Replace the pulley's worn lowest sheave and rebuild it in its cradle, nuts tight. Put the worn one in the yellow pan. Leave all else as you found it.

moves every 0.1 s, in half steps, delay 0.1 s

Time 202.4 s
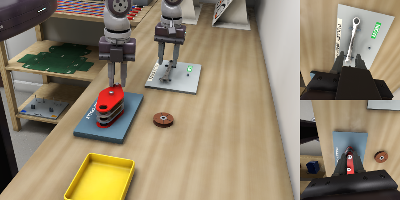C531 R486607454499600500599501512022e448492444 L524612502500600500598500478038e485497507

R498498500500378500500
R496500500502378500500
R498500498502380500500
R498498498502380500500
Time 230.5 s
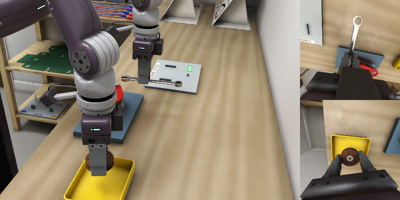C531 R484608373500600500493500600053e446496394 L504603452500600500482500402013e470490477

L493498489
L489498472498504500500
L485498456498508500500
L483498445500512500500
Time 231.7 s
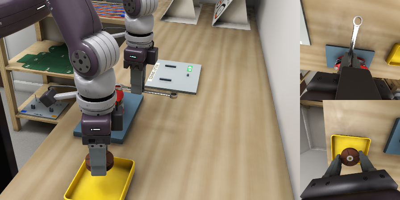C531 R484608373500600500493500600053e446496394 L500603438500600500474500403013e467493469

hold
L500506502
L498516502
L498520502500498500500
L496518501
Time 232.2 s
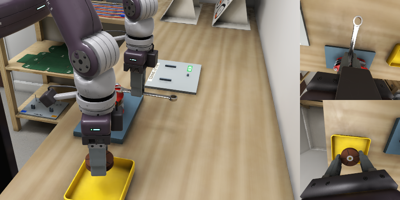C531 R484608373500600500493500600053e446496394 L500605438500600500474500403013e467494469

L492510503
L488502502
L486498502
L488498502
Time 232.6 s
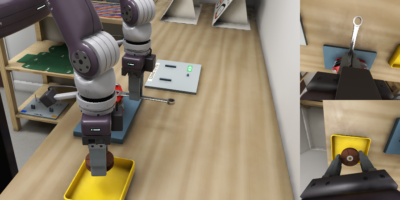C531 R484608373500600500493500600053e446496394 L498608438500600500475500403013e467496468

L488498502
L488498502
hold
hold
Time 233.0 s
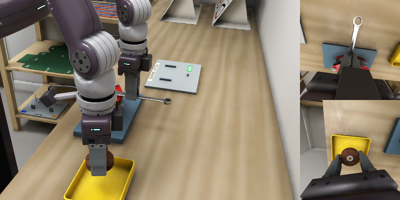C531 R484608373500600500493500600053e446496394 L496608438500600500475500403013e466495468

hold
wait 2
L498498500500508500500
L497498496500514500500
L495498493500520500500
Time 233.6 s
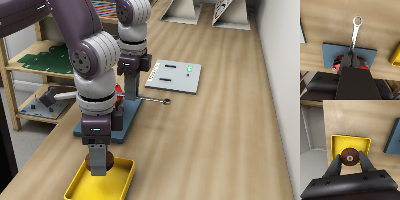C531 R484608373500600500493500600053e446496394 L496608438500600500473500404013e466495468

L493498491498526500500
L491498489498530500500
L491498489498530500500
L489498491498530500500
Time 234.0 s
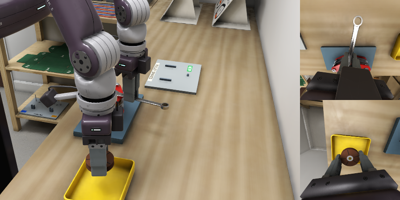C531 R484608373500600500493500600053e446496394 L495608435500600500457500410013e465496466

L489498491498528500500
L493498495498520502500
hold
hold
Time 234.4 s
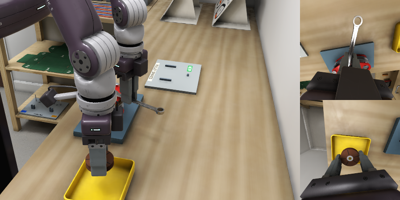C531 R484608373500600500493500600053e446496394 L494608433501600500444500417013e464496465

L496498501500506500500
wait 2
L497498506500496500500
L499498510500486500500
L501498508500486500500
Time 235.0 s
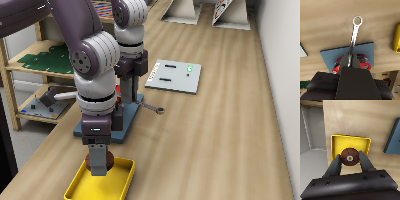C531 R484608373500600500493500600053e446496394 L494608434500600500446500416013e464496465

hold
L506498501
L512498499
L514498498
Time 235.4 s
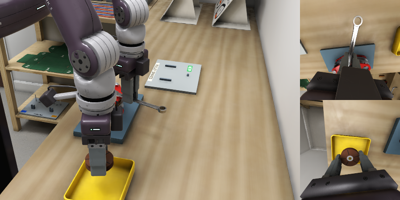C531 R484608373500600500493500600053e446496394 L495608434500600500450500414013e465496466

L514496498
L512488498
L508478499
L504474500
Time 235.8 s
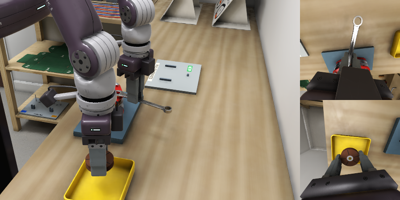C531 R484608373500600500493500600053e446496394 L499606433500600500450500414013e466497466

L502476502
L500484502
hold
hold
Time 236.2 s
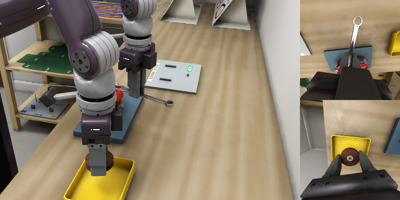C531 R484608373500600500493500600053e446496394 L499603433500600500450500414013e466494467

hold
R498510502 L504498517500494500500
R498524502 L508498531500484500500
R498538502 L516498550500470500500
R498544502 L522498565500458500500
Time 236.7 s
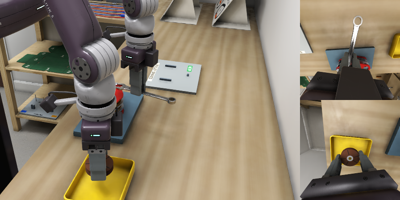C531 R484612373500600500493500600053e447498394 L501603437500600500457500410013e466494468

R496546503 L526498582500444500500
R498540504 L529498590500434500500
R498528504 L531498594500426500500
R500518502 L532498597502422498500
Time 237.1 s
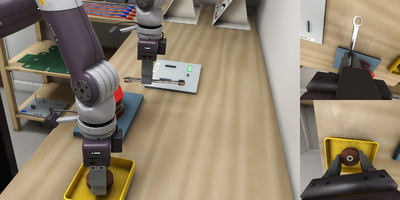C531 R483622373500600500493500600053e449506392 L507603454500600499499499400013e471491477

R498512502 L532500597502422498500
R498508502 L531504594502424498500
R498504502 L531510594502422500500
L533516595502422500500
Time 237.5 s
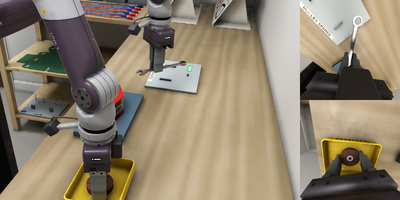C531 R483625373500600500493500600053e450509392 L514604474500600500554500416013e476489489

L533522593502424498500
L531524589502428498500
L527524578500438498500
L522520567500450498500
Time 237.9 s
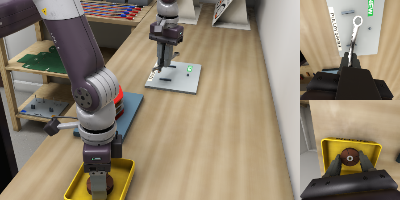C531 R483625373500600500493500600053e450509392 L521609494500600500590500456013e482493501

L514514548502466500500
L510508531502478500500
L504502517
L501498504500496498500
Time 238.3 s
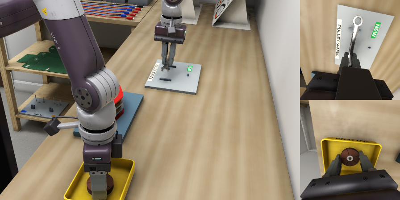C531 R483625373500600500493500600053e450509392 L524612503500600500598500478013e485497508

hold
L498498500
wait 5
L498496498
hold
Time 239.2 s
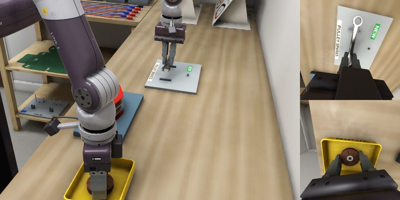C531 R483625373500600500493500600053e450509392 L524612503500600500598500479013e485497508

hold
hold
R498500500500500500515 L498510500
L496522500
